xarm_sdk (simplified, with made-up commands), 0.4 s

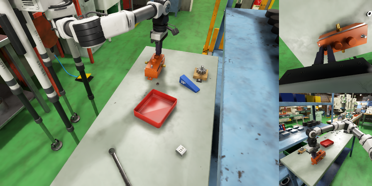R 691 89 69, -1 -1 -100, -20 -98 1, 12. Base. Camera 820 -701 536, -21 69 -69, 96 26 -4
arm.set_servo_cartesian([691.1, 89.0, 69.1, 179.3, 0.4, -11.7])
arm.set_gripper_position(95)
base.move(0.0, 0.0, 0.0)

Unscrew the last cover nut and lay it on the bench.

arm.set_servo_cartesian([692.1, 89.1, 69.0, 179.6, 0.5, 39.6])
arm.set_gripper_position(63)
base.move(0.1, 0.0, 0.0)
